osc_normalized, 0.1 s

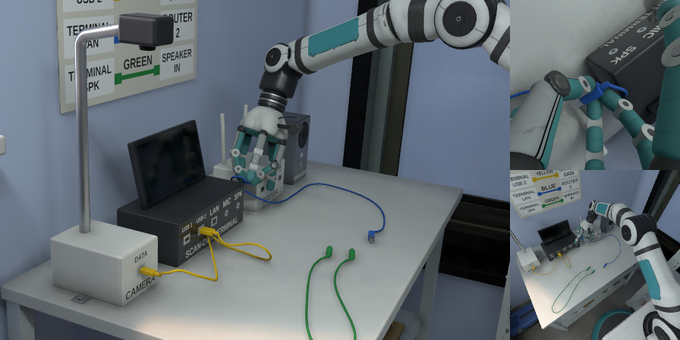R 769 -13 938, 6 42 -91, 98 16 14, 10, tips 0 -13 146, 89 -29 145, 7 10 146, -8 11 146, -89 -29 145. Camera 128 1145 1376, 45 -84 -30, -87 -49 5

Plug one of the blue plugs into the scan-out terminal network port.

[0.003, -0.017, 0.012, -0.020, -0.004, 0.000, 1.00, 0.000, 0.000, 0.000, 0.000, 0.000, 0.000, 0.000, 0.000, 0.000, 0.000, 0.000, 0.000, 0.000, 0.000, 0.000]
